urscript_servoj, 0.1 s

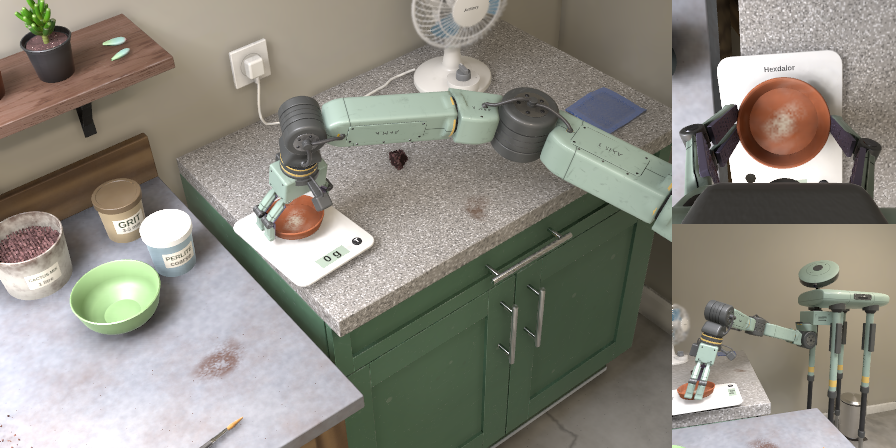R joints -14 104 -89 54 -95 93 -113, 791 435 45, 30 0 -96, 0 -100 0, 106. Torso joints 580. Camera -299 999 1089, 65 -38 -66, -57 -82 -8
servoj([-0.2416, 1.8152, -1.5492, 0.9380, -1.6648, 1.6171, -1.9735])
rq_move(29)
set_torso([0.580])

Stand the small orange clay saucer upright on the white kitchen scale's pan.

servoj([-0.2338, 1.8049, -1.5534, 0.9530, -1.6686, 1.6061, -1.9654])
rq_move(39)
